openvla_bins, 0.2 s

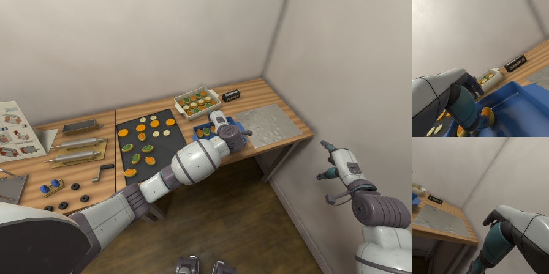R 480 94 656, 9 6 99, 14 -99 4, 86, tips 21 -14 152, 22 130 153, 9 54 93. L 48 -65 865, -17 20 97, 33 94 -13, 54, tips 21 -21 153, 34 -95 155, 9 -95 155. Base. Head 9 53. Camera 1518, 0 -60 -80

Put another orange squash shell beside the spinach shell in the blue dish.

128 128 128 128 128 128 184 128 128 128 128 128 128 128 128 128 127 125 127 128 128 128 117 128 128 128 128 128 128 128 127 127 128 128 128 128 128
